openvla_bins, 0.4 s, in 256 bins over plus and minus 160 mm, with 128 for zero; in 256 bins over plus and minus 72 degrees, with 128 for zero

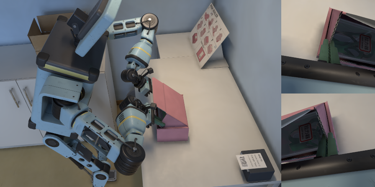R 107 147 1353, 76 46 46, -1 71 -70, 2. L 102 4 1506, 77 46 45, 5 65 -76, 2. Base. Camera 1172, -5 -73 -69

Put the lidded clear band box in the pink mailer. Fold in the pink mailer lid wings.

127 128 128 128 129 128 55 128 128 128 128 128 128 55 128 128 128
